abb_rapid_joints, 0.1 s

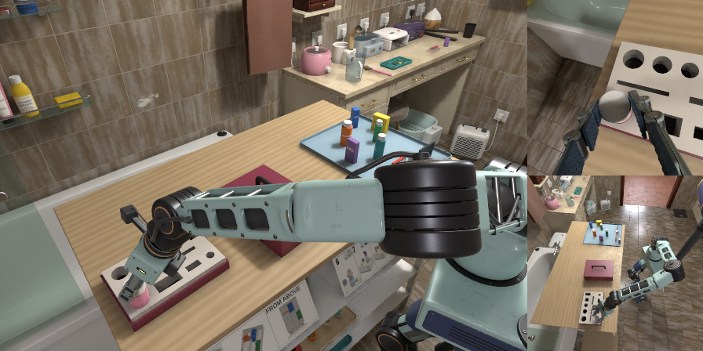R joints -76 61 -61 91 -108 -34 -23, 606 371 95, 51 13 -85, 23 -97 -1, 43. Torso joints 382. Base. Camera 126 610 706, 44 -67 -60, -85 -53 -3
MoveAbsJ [-75.8,61.0,-61.1,91.0,-108.1,-34.0,-22.7], vmax, fine, tool0;
g_MoveTo 42.6;
Set_torso [382.4];
Set_base [0.0,0.0,0.0];

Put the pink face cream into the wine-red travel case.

MoveAbsJ [-75.5,61.3,-60.5,91.0,-107.5,-33.5,-23.2], vmax, fine, tool0;
g_MoveTo 34.3;
